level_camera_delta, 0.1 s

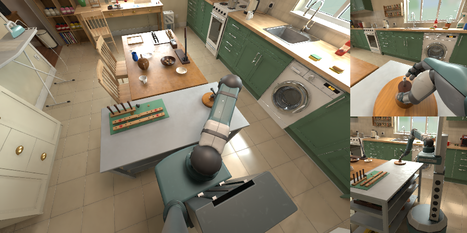R 370 811 771, -27 75 60, 91 -1 42, 49, tips 15 15 124, 21 79 125, 4 80 125. Base. Head -22 57. Camera 907, 0 84 54, 100 0 0

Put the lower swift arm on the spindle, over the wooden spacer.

R501476497500501500501t500500500i500500500m500500500 B500500500 E501500
